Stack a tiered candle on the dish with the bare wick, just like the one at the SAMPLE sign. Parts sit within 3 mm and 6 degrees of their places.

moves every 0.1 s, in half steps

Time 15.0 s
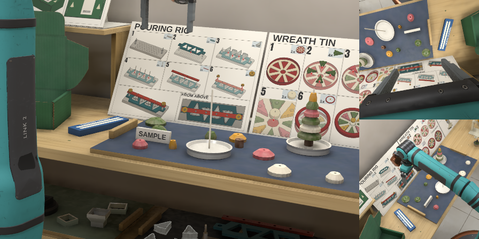C515 R496542630500600500406500534110

R498498499
R508498491
R523500480500502500486
R546514464496504502500
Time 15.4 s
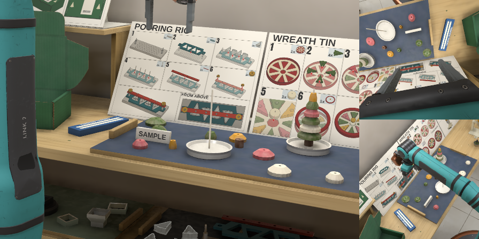C515 R498542629500600500406500535096

R568532449491508503475
R582556442487514506500
R586576440481520507472
R582590439479522510500
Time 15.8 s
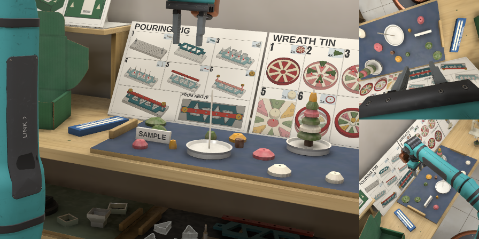C515 R510551620496600493409499542048

R581598441476524510487
R577602443478524512500
R576606445478526512500
R572608447478526512500
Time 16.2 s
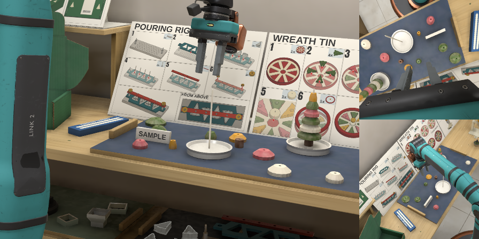C515 R523568611487597482416499554038

R572610447478524514500
R569606447479522513500
R569602447482520512500
R564590451486516510500
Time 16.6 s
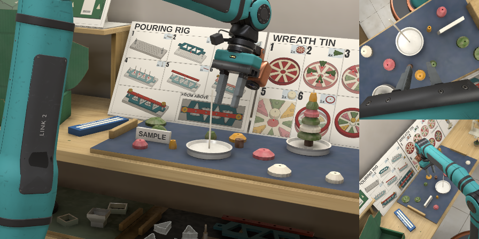C515 R535586603477594474424500565038

R555576457490512508500
R543558468
R530540477
R517526485
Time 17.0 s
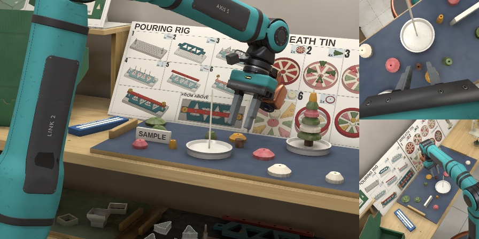C515 R542595598473592471426499568038

hold
hold
hold
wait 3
R496496499
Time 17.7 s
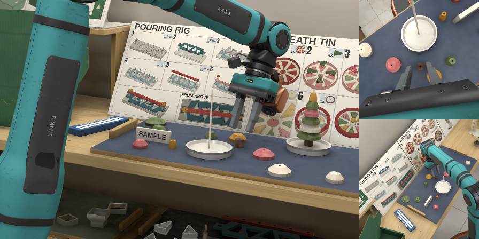C515 R543597597473592471426500568038

R496494499
hold
hold
hold
R497500498
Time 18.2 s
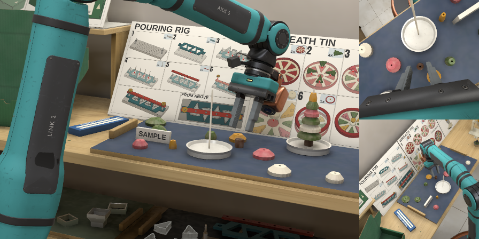C515 R542596598473592471426500568038

R497512498
R497528498
R496538499
R496540499
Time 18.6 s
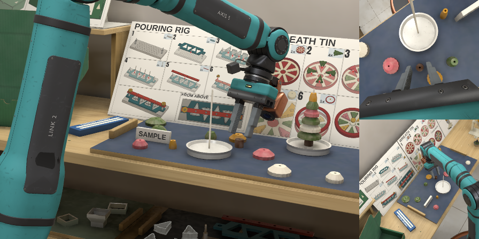C515 R542601597473592471426500568038

R497534501
R498526499
hold
hold
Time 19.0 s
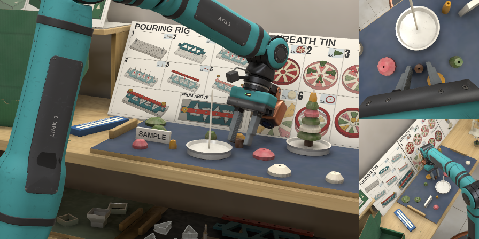C515 R542605597473592471426500568038

hold
R498498499500500500479
hold
hold
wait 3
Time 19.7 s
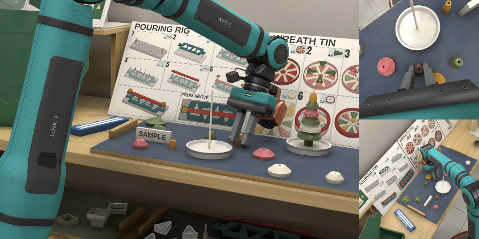C515 R542605597473592471426500568022

hold
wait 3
R498478499
R498458499501502498500
R497426498501508498500
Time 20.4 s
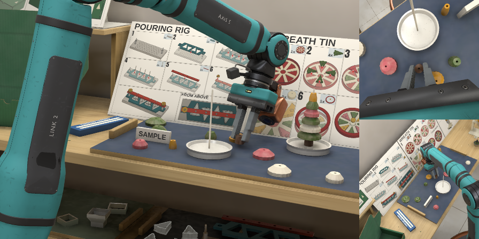C515 R542602597473592472427500568021

R493404496500516500500
R490390493500526500500
R485388490500536500500
R478390486500542500500
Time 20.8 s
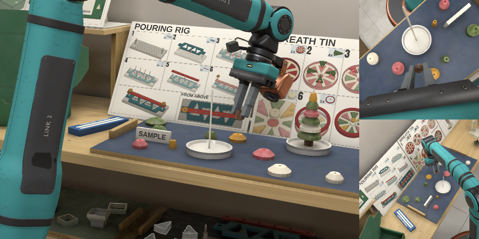C515 R541585597470592476437500578021

R473394479500546500500
R465398474499546502500
R455404467499546502500
R446418459499546502500
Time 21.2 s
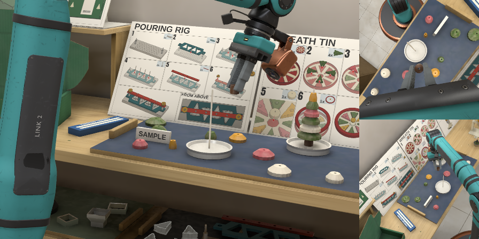C515 R535570592465592484459500591021

R436434452500544500500
R434460451500536500500
R437482453500526500500
R452502463
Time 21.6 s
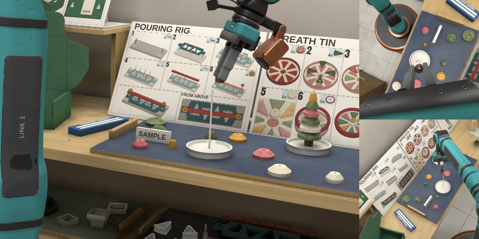C515 R527563586462592491477500597021

R466510475500508500500
R480510487
R490504493
hold
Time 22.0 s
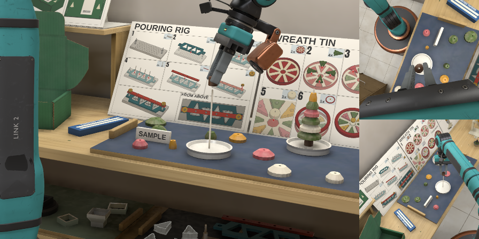C515 R523565583462592493480500598021

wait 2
R497502498
R497508498
R497512498
R497514498
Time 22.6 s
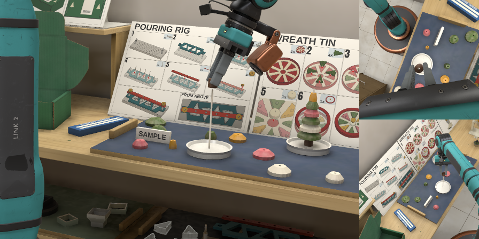C515 R523566582462592492480500598021

R498516499
R498520499
R498530499
R498540499
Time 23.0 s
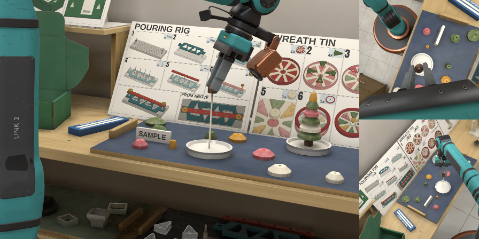C515 R523569582462592492480500598021

R497560498
R498576499
R498590499
R497596501
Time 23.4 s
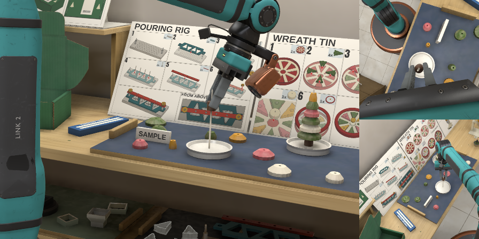C515 R523581582462592492480500598021

R496592499
R497586498
R498572499
R498560499
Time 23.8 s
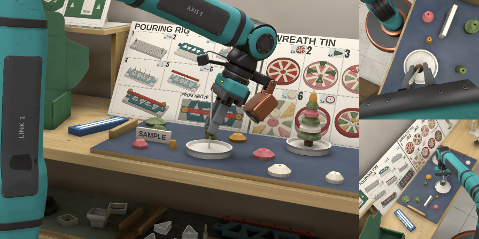C515 R523594582462592492480500598021

R498544499
R498530499500498500510
R498516499
hold
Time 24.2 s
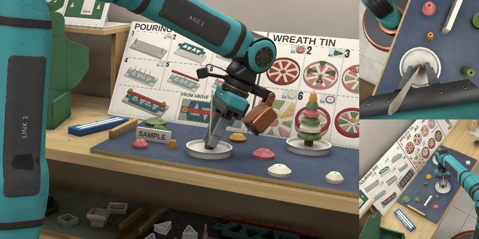C515 R523602582462592492480500598031

hold
hold
hold
R498478499
R498456499
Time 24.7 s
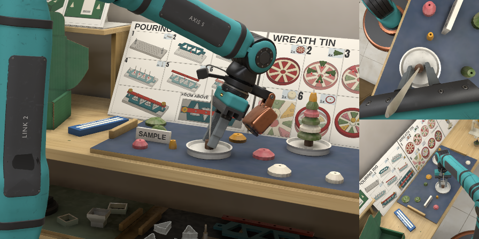C515 R523601583462592492479500598031

R497422498
R496396499501502498508
R496374499
R497364501500502500514
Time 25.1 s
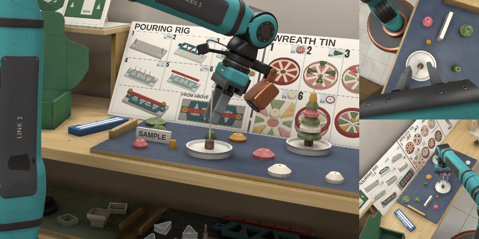C515 R522585583462592493480500598048

R494362506
R487366515499506502509
R478384533500510500500
R467406553500514500509
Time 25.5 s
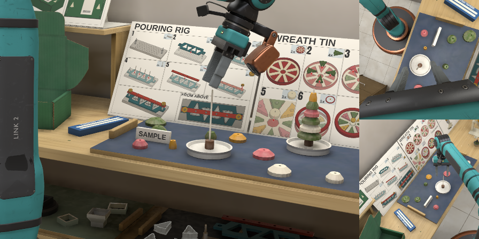C515 R521565586462592494484500599065

R456442576500516500500
R446474594499518502506
R439506606499520502500
R435532611502522501500
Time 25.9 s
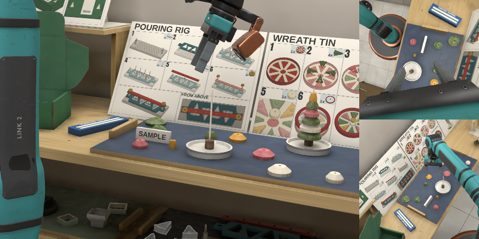C515 R513561600462592497493501600072

R436550609502524501500
R438562607502524501500
R441572605502524501500
R444578602502524501500
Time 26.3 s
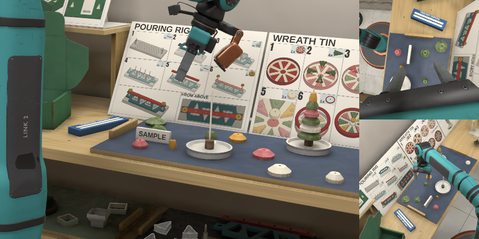C515 R503571618461592502506501600072

R443584599503524499500
R445586596503524499500
R447586590503522499500
R452584583500518500500
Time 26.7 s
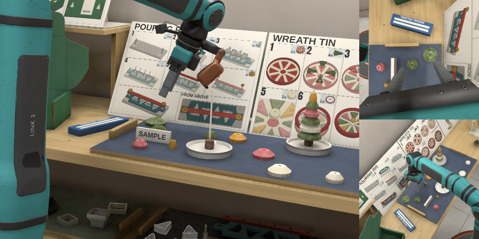C515 R496583631462592506517500599072

R458576573500514500500
R466566561
R475552541
R484538523
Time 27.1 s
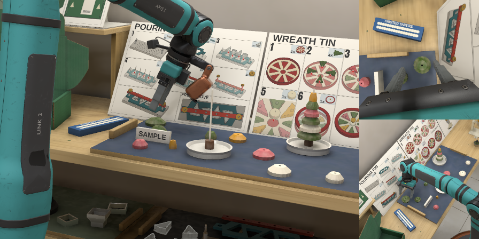C515 R490594642462592508523501597072

R492522512
hold
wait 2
R498498499
hold
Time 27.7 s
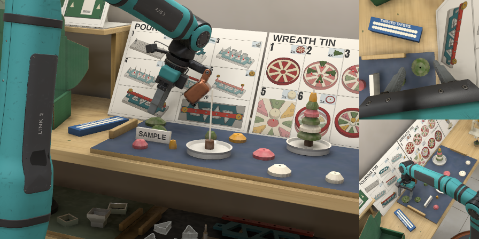C515 R489597643462592509523500597072

R498506499
R498522499
R498534499
R498540499
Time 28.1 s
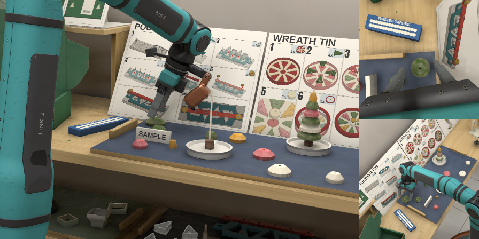C515 R489600644462592509523500597072

R499536497
R501530498
R499520497
R498510499
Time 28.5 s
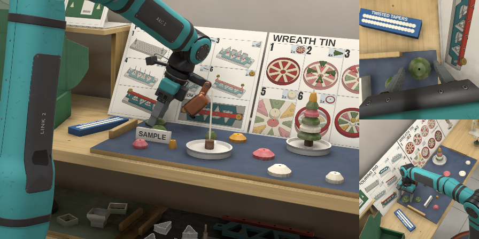C515 R489606643462592509523500597072

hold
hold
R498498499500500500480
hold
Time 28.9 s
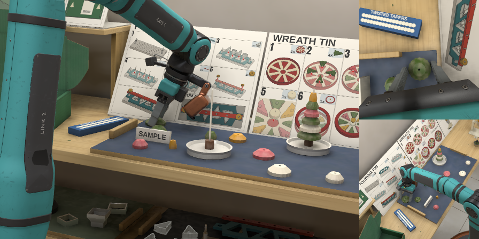C515 R489606643462592509523500597058

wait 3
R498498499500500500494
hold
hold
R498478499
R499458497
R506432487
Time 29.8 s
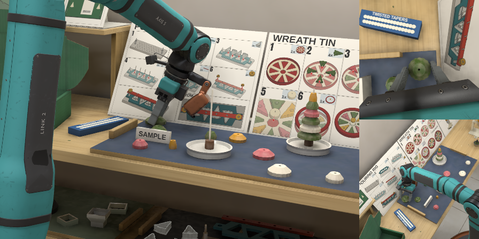C515 R489604644462592509523500597057

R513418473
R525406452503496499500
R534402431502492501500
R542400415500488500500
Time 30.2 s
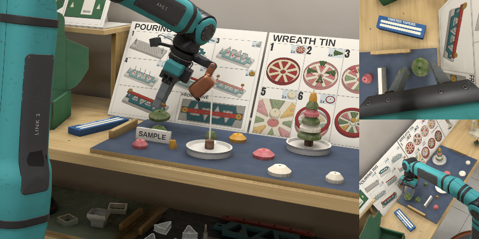C515 R493590637462592509521499598053

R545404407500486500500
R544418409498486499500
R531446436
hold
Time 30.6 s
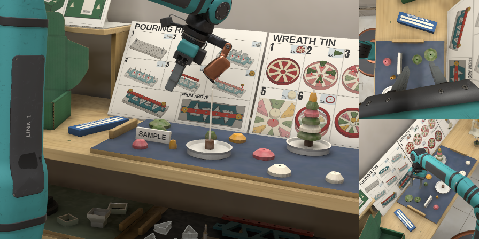C515 R500577624462592507515499599051

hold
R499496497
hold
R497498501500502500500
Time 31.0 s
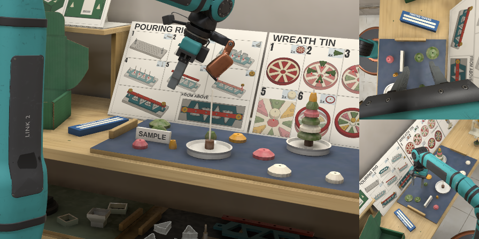C515 R500576623462592505514500599051

R491502513500508500500
R485508526500516500507
R482514534500528500500
R481520535500538500511
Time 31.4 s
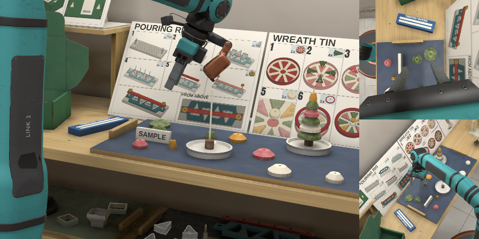C515 R499577625462592507519500598058

R482526531500546500500
R484530528500550500506
R486530524500550500500
R486530524503550499503
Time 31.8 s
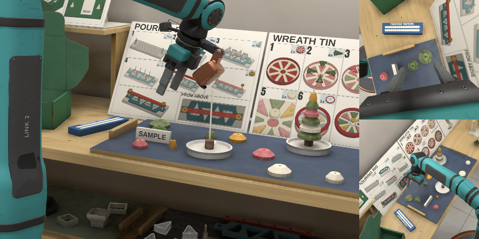C515 R497581630465592516542501591071

R487532523503548499500
R487532523501548498500
R488534521500550500500
R488536521500550500500
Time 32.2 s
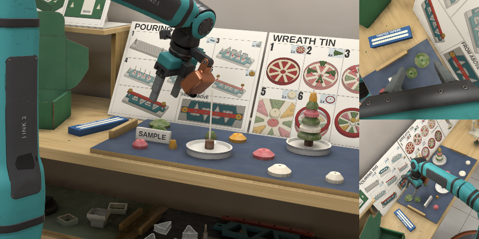C515 R495588635471592526568500574074

R488538521500548500500
R488540521501542498500
R491538518501530498500
R493534510501518498500
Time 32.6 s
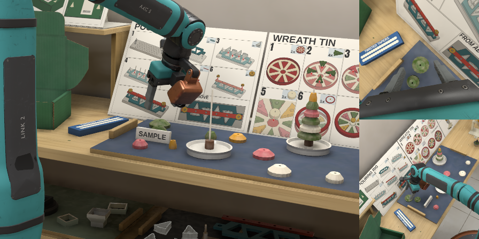C515 R493594638479592532583500555074

hold
R497510501
hold
hold
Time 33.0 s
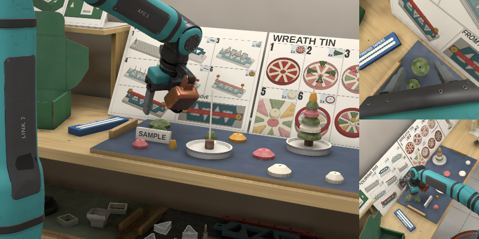C515 R493597639480592533585500552074

R498498499
hold
R498506499
R497520501
R497534501
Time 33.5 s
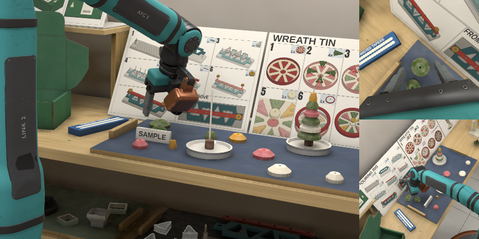C515 R492599639480592533585500552074

R500540500502500501500
R500536500
R499528497
R498518499
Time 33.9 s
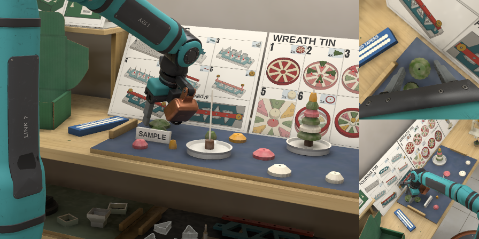C515 R493605639479592534585500552074

hold
R498502499
hold
R498498499500500500478
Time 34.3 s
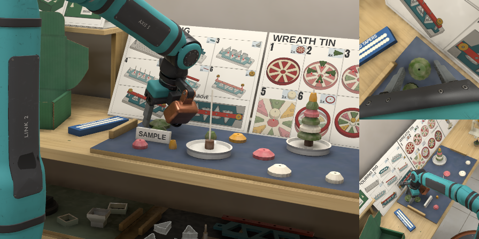C515 R492606639480592534585500552074

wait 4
R498498499500500500494
hold
hold
R499476497
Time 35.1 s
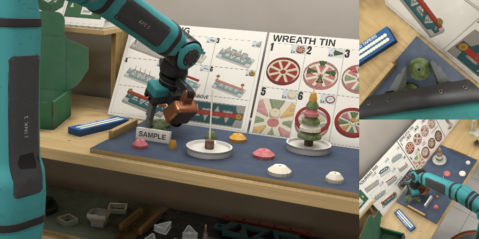C515 R492606639479592534585500552057

R501454496
R507426483498498499500
R515410467
R527398446500494500500
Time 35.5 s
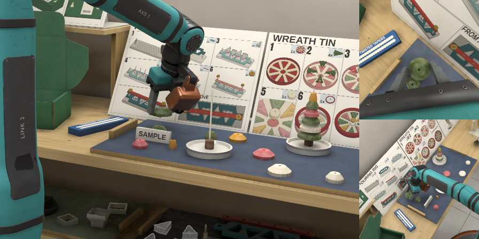C515 R493597637480592533585500553057

R537392426500490500500
R545392412500486500500
R551398402500484500500
R553404396500482500500
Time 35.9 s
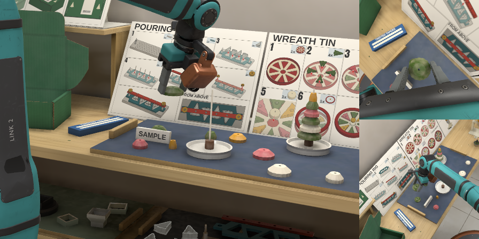C515 R501578623477592532581500559057

R556412391500482500500
R558420385498482499500
R561430380498484499500
R564446376498484499500
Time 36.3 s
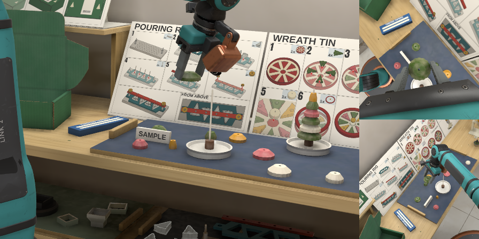C515 R511566605474592530575499566057

R562462378499486502500
R556484388499488502500
R547504404
R535514430498494499500
